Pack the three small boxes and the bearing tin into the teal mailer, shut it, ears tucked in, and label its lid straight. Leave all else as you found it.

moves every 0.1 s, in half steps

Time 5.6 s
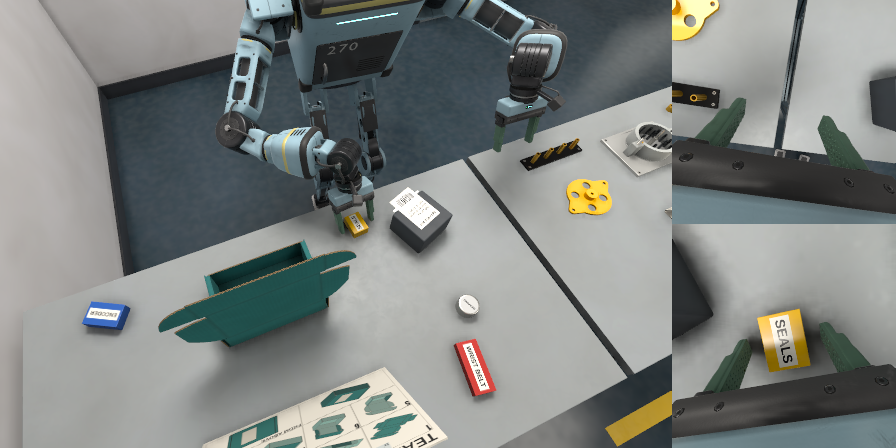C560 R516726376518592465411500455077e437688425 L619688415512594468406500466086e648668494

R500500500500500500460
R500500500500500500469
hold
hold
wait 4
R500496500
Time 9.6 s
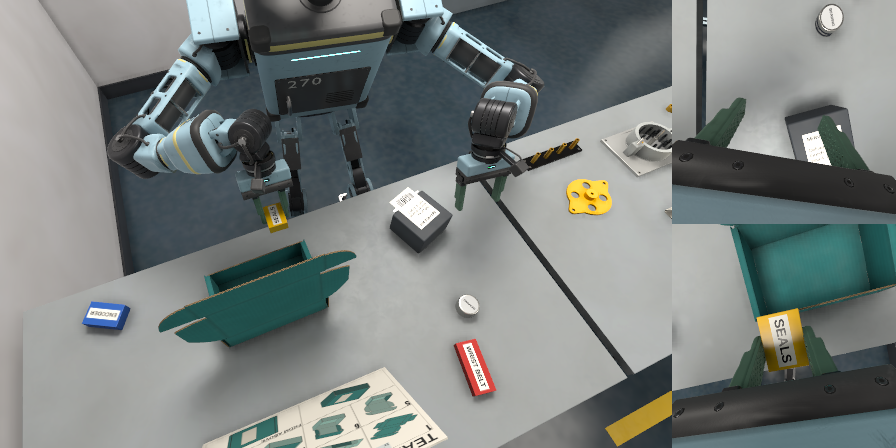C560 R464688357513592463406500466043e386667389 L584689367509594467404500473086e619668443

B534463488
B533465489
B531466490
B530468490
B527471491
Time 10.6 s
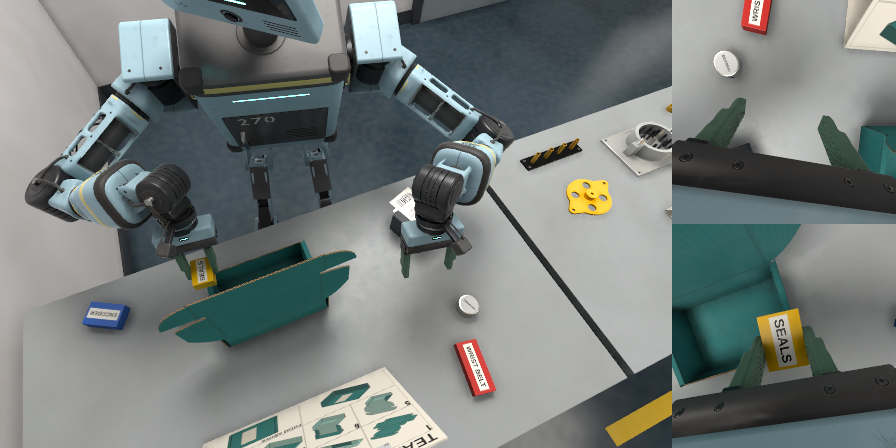C560 R429688324511592463404500472043e354667362 L550689326507594467402501480086e590668399

B506493498
hold
hold
hold
R512510496500498500500 L512508489
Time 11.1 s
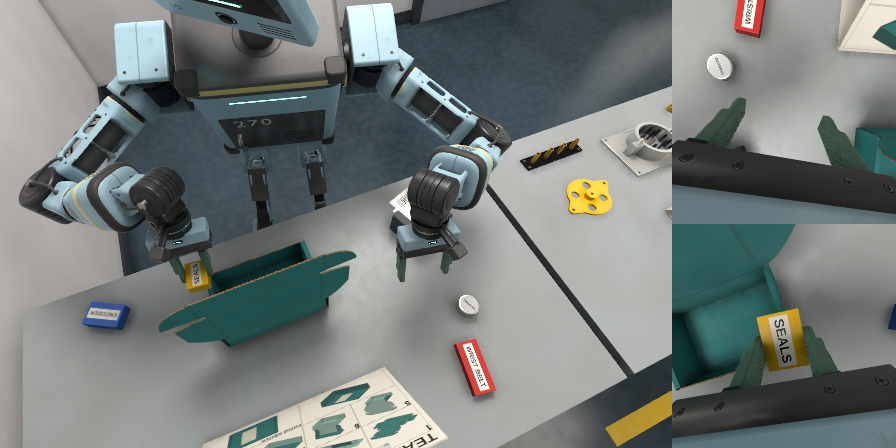C560 R428688323511592462404500472043e352667360 L548688324507594467402500480086e588668397

R525522488500496500500 L524516473
R540532484500492500500 L538524456
R553540483500490500500 L547530445
R557542481500490500500 L557536438497500501500
R551540482498490499500 L562540431
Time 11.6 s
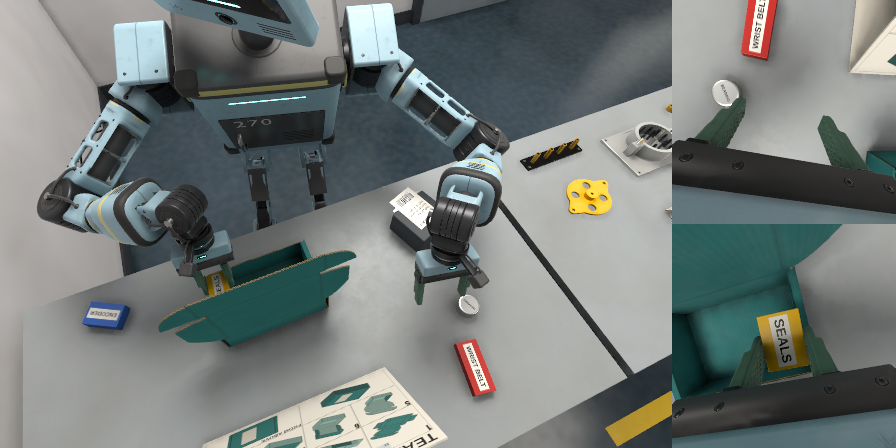C560 R439697319513592464406500466043e361672356 L559696312507594466402500480086e587669396

R539530486498492499500 L563542429
R526520491 L562538431
R512510496500498500500 L556536436497500498500
L550532445
L538522458
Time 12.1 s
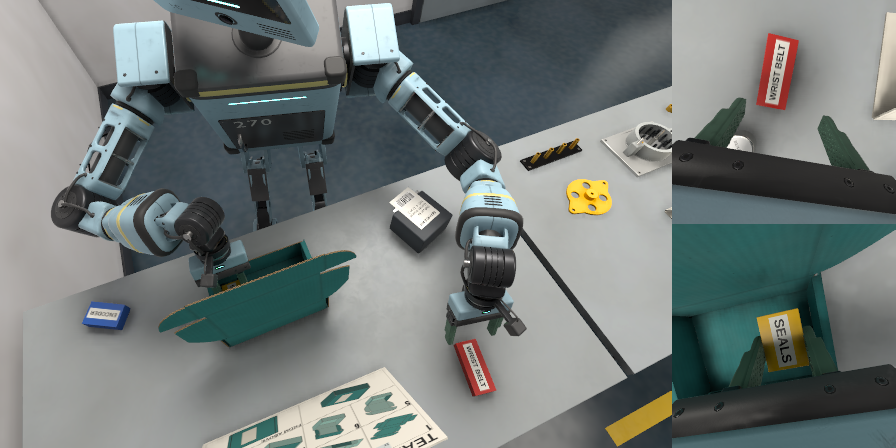C560 R445702317515592464408500462043e366674355 L575706294507594466402500480086e580669388

L524514473
L512506486
hold
hold
hold
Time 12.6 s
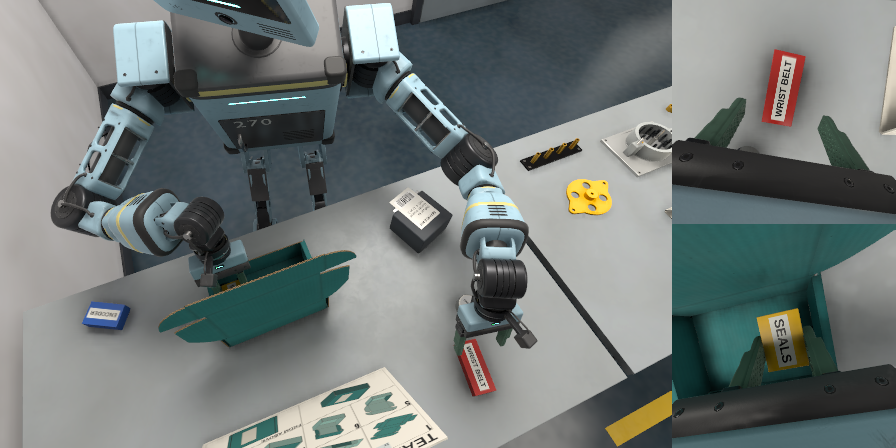C560 R445702317515592464408500462043e366674355 L578708290507593465402500480086e578668385

R502520494 L504520491
R504540491 L507540483500498500500
R505552489 L506548480
R505556489 L508544481500498500500
R504556491 L506544485
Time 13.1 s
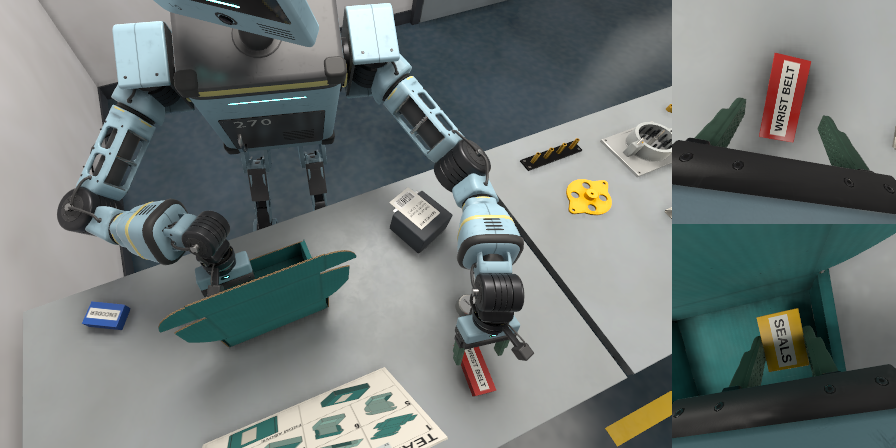C560 R446713314515592464408500462043e366678357 L580717286508593465402500479086e573670382

R503552492 L503542485
R503542492 L503538485
R502532497 L502532487500500500460
R501526498 L502518494500498500460
R500522500500500500510 L501504498498500499460
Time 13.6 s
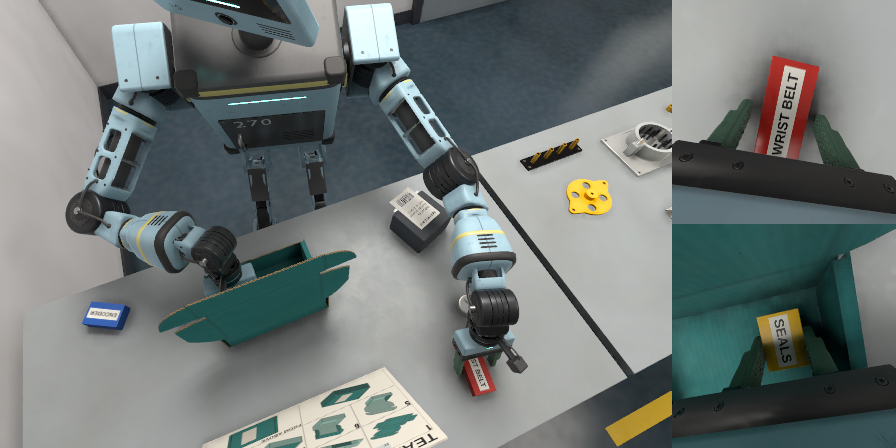C560 R447724312515592464408500462043e367683358 L581726282508593465402500478065e567672378

R499512502500500500508 L500500500498500499472
R500504500
hold
L500500500
hold
R500496500 L500496500
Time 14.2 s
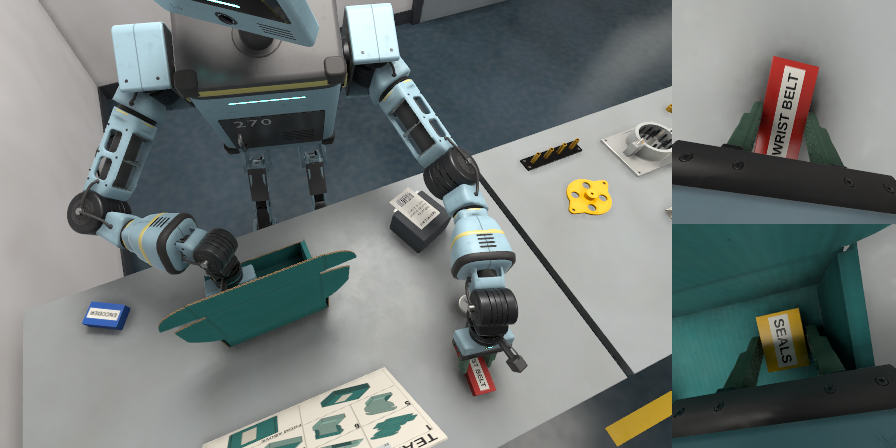C560 R447726313515592464408500462051e367683359 L581726282508593465402500478048e568672378

R500480500 L500478500
R500460500 L500458500
R499446502 L497442505
R497440505 L488436511502500501500
R494432513500502500500 L466438528502498501500
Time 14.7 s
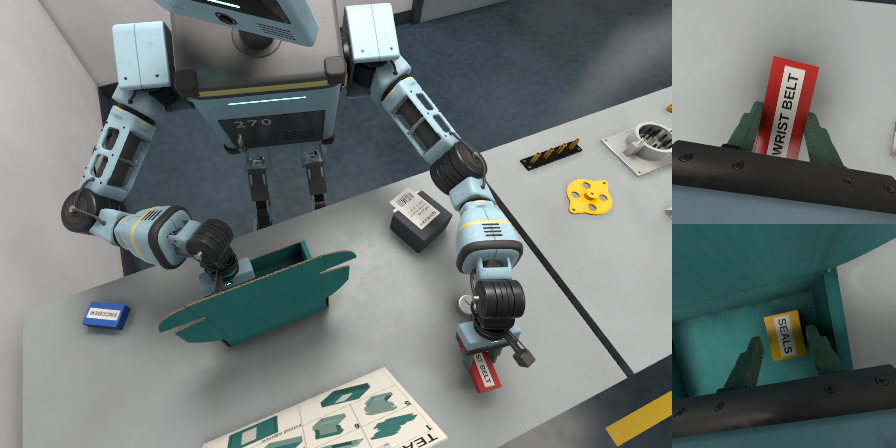C560 R447716313515592464408500462051e367679357 L580716283508593465402500478048e572668380

R485428519 L446448547
R454446517502510501500 L435458560502496501500
R420470513503520502500 L427462564502496501500
R401494510504522501500 L426464566502496501500
R397504505503518499540 L428466569502496501500
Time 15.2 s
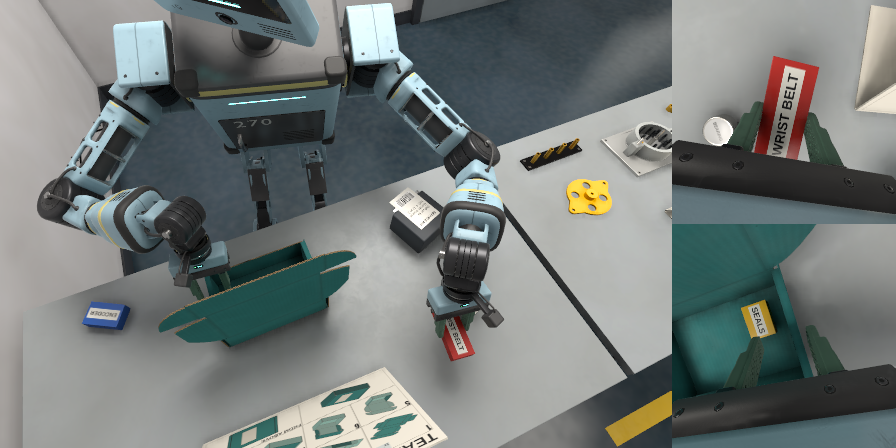C560 R431703317510593464404500473051e355673360 L562702300509593465403500475048e581670389

R397506502503518499540 L431466572502496501500
R398508503503518499540 L435466574502496501500
R398508503502516501540 L433466576502496501500
R396508504503516502529 L433466576
R396508504504518501500 L435464574502498501500e512472501
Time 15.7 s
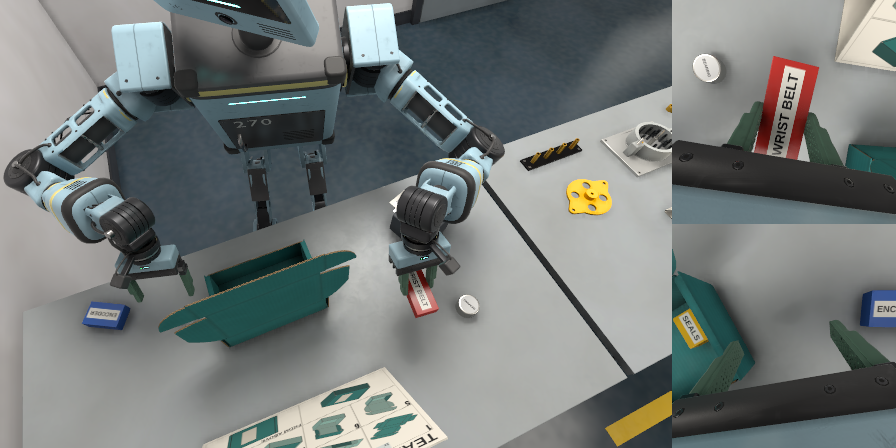C560 R405704318505593464401500488102e335668376 L545694318510593466404500472048e584670393

R397508502503518499500 L433464576502498501500e517446497
R398508503502518501500 L430466573502498501500e508438488
R396506504502518501500 L425468570502498501500e498438479
R398506503502516501500 L416472562502498501500e482436466
R407508504502514501500 L410478553502496501500e464434453
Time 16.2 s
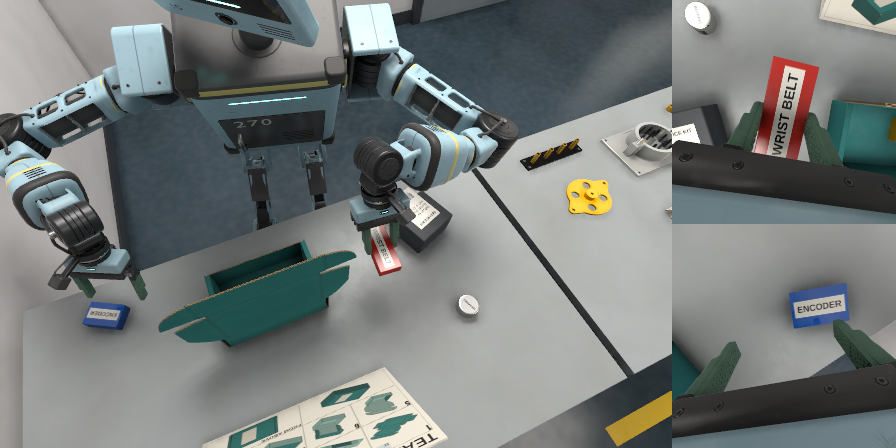C560 R374707319498594467400500506110e322658393 L524684340511593466405500469048e585655389

R428504502502512501500 L403488535502496501500e449432443
R453504502503508499500 L397500519502496501500e434434437
R476502500500504500500 L396512499e419448437
R493500500500502500500 L399524484500496500500e413478440
R500500500 L407538473
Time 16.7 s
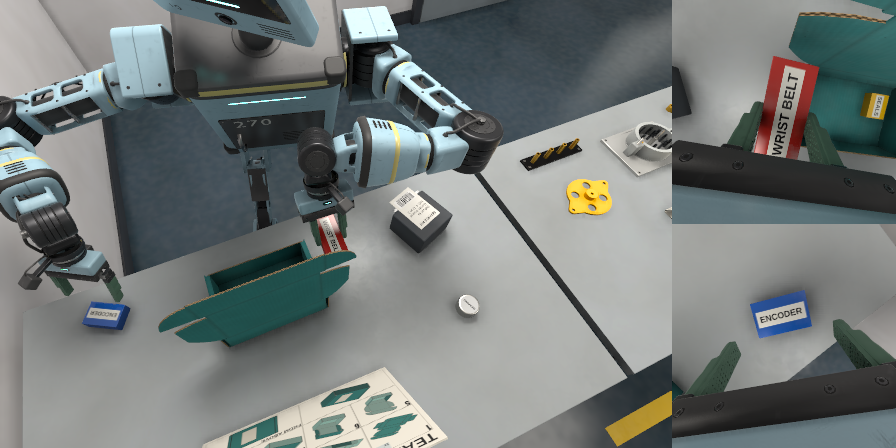C560 R363708319496595468401500513110e320654399 L497686343513594467406501465048e565641372

L414546466499496502500
L424554465499496502500
R500500500 L435560467
L453552477499498502500
L471538485
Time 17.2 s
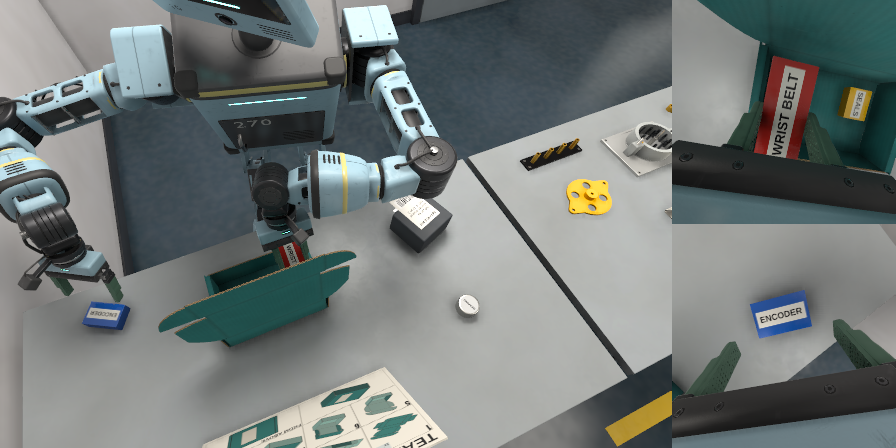C560 R363708319496595468401500513110e320654399 L477700335514593467407500462048e546649364

L486520493
L495506497
hold
hold
R500520493500498500500 L501520498
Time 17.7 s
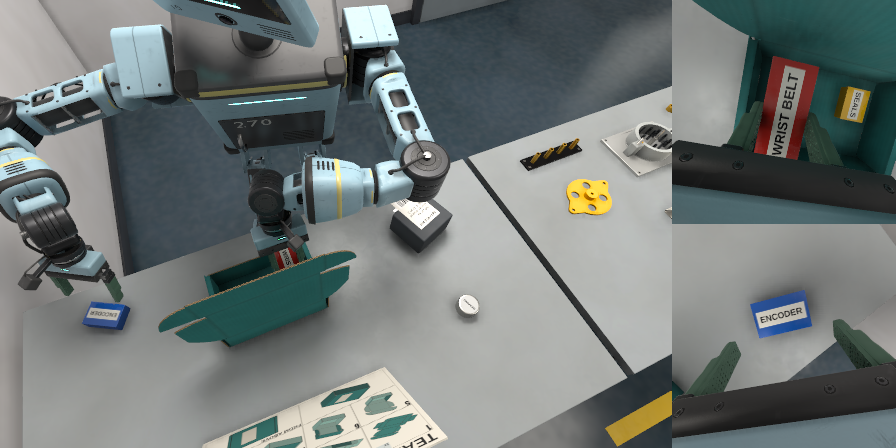C560 R363708319496595468401500513110e320654399 L476703333513593467407499462048e544650363

R503540485500496500500 L503542495
R502548482 L505556493500498500500
R502546482500498500500 L504558491
R500544486 L504558491e498524503
R499540487 L504554491
